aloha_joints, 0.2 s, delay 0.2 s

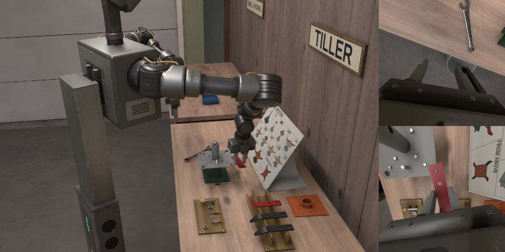R joints 85 39 -123 106 -43 -12 -99, 467 -244 966, 7 19 -98, 94 -34 0, 29. L joints 90 36 -118 114 -64 -11 -36, 440 260 1021, 0 0 -100, -35 -94 0, 64. Torso joints 941. Base. Camera -485 -1333 1808, 49 77 -42, 83 -55 -4
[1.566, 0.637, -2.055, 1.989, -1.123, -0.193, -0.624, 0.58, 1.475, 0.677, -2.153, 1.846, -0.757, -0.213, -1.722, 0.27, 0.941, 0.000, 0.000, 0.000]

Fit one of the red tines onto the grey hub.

[1.568, 0.638, -2.054, 1.992, -1.124, -0.192, -0.622, 0.58, 1.487, 0.519, -2.164, 1.746, -0.780, -0.057, -2.168, 0.18, 0.940, 0.000, 0.000, 0.000]
